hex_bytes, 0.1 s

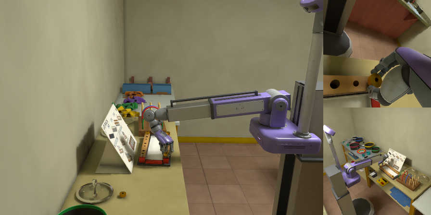R 44 751 1575, 0 100 0, 81 0 -58, 23, tips 14 27 121, 24 65 123, 7 66 123, -8 29 64, -17 31 56. Base. Camera 1659, 1 29 96, 100 -2 0

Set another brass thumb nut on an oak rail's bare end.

807800817800800800E8E800800800800800800800800800800800800800800800800800800
